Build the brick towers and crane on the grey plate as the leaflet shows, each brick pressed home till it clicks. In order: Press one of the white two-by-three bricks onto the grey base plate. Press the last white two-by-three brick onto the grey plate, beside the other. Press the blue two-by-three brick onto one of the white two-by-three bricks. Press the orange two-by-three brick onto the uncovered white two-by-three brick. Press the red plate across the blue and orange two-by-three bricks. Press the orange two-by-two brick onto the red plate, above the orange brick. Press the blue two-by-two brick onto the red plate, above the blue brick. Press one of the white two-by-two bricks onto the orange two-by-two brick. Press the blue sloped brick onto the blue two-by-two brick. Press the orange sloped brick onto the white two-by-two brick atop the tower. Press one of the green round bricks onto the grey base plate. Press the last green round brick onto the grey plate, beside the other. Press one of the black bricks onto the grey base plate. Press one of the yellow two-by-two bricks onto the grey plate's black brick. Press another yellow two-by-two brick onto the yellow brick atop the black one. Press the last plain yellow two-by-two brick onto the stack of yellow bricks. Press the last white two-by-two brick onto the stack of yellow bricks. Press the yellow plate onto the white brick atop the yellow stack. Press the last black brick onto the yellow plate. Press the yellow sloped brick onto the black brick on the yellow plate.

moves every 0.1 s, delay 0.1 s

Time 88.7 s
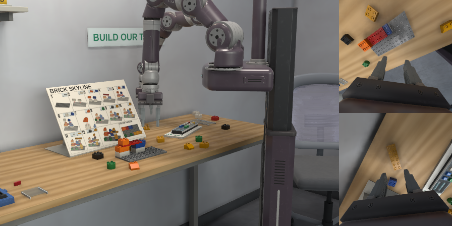C511 R472597761500600500600500500046e505483738 L482587641500598482600500503046e493462644

R500498497
hold
R501499499
hold
B501500498
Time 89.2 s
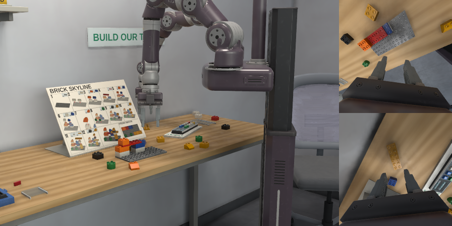C511 R472597761500600500600500500046e505483738 L482587640500598483600500503046e493462644

B503500489
B507500476
B511499464
B514498453
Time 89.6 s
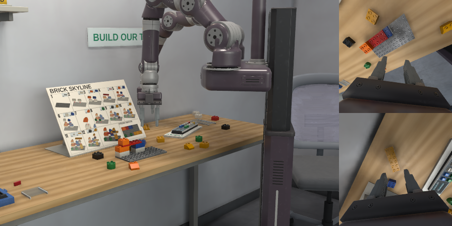C511 R474597764500600500600500497046e507483741 L480587644500598483600500500046e491462647

B517498443
L501499500 B520498435
B521498429
B522498426
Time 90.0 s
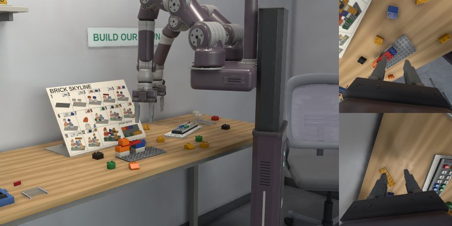C511 R488597782500600500598500480046e516483753 L473587662497598483599500483046e485462663

B522498426
B522497428
B520497431
B518498437
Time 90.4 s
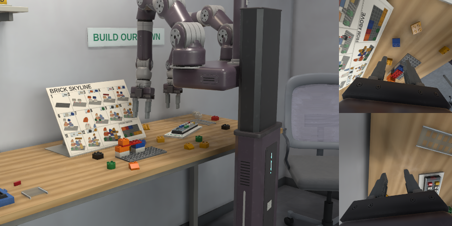C511 R510597800500600500591500459046e531483766 L469587687493598484592500461046e481462685

B516499446
B513499457
B509499469
B506500481
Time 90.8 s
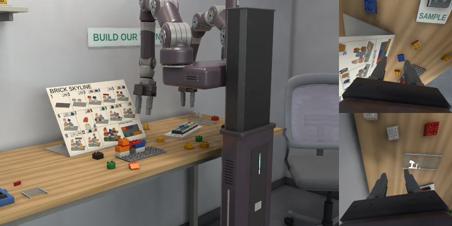C511 R530597811500600500583500444046e545482773 L470587706490598485584500446046e481462702

hold
hold
hold
hold
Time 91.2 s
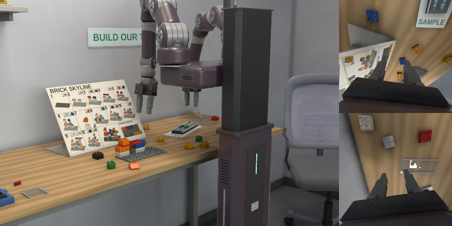C511 R534597812500600500581500441046e547482774 L471587710490598486583500443046e482462706

hold
R504502506 L505502504
R509505514 L512504510
R514509521500499500500 L518506517
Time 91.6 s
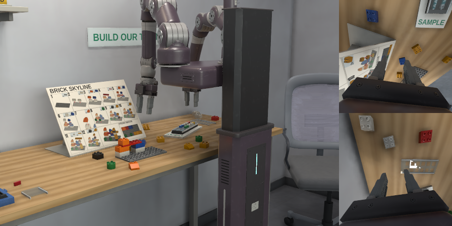C511 R534597814500600500581500441046e548483775 L472588710490598486583500444046e482462706

R517511527500498500500 L522509524
R517511527 L521513532
R515509524501499500500 L516516537
R511506518 L502518537
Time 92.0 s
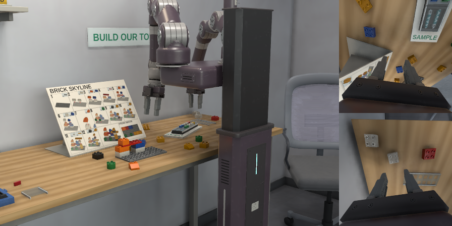C511 R541602825500600499582500443046e553493780 L480592721489598485583500444046e490468712

R508504511 L488518536
R504501505 L476516530
L470513523501499500500
L471510516
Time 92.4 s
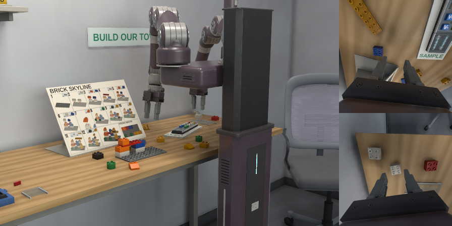C511 R545605831500600500582500443046e555499782 L477600737490598485583500444046e489479717

L474507511
L479504507
L485503504
hold
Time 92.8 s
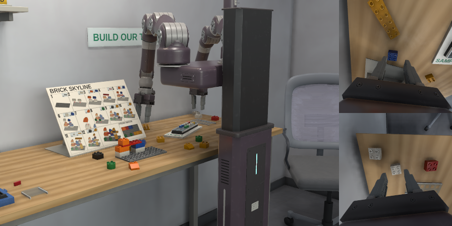C511 R545605831500600500582500443046e555498782 L467604743490598485583500444046e482487718

hold
L499499499
hold
R500500498 L499500498
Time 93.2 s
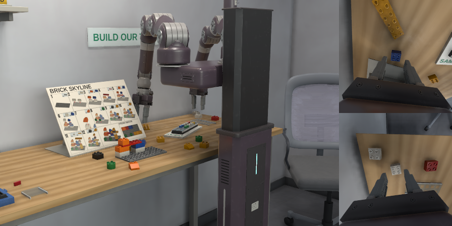C511 R545605831500600500582500443046e555498782 L464604743490598485583500444046e481488718

R500505498 L499505496500498500500
R500511498 L498511494500496500500
R500516498 L498515495501496500500
R500517499 L499517496501497500500
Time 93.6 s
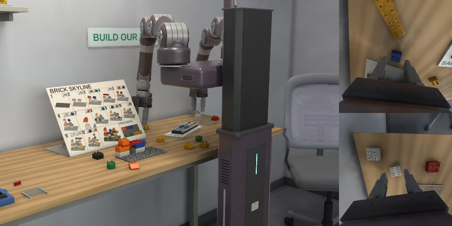C511 R545608830500600500582500443046e555501782 L463608742490598485585500447046e480490718

R501515499 L499516497500498500500
R501511499 L500513499
R500508498 L500509499
R500506498 L500506498
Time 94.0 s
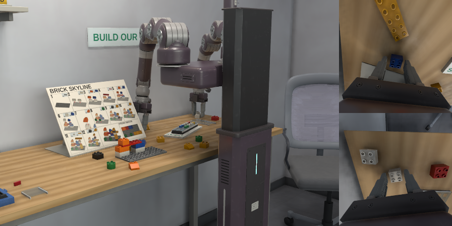C511 R545615831500600500582500443046e555508782 L463615742491598485586500449046e480496718

L500503499
hold
hold
R500499498500500500460 L500499499500500500460
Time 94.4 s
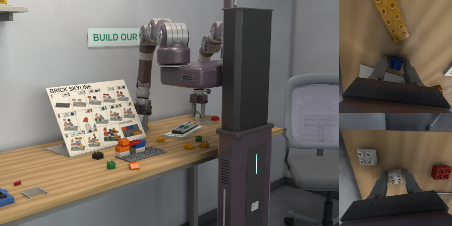C511 R545616830500600500582500443046e555510782 L463616742491598485586500449046e480498718

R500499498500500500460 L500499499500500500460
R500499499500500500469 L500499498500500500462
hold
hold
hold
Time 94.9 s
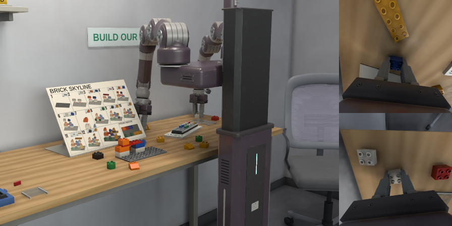C511 R545616830500600500582500443031e555510782 L463616742491598485586500449030e480498718

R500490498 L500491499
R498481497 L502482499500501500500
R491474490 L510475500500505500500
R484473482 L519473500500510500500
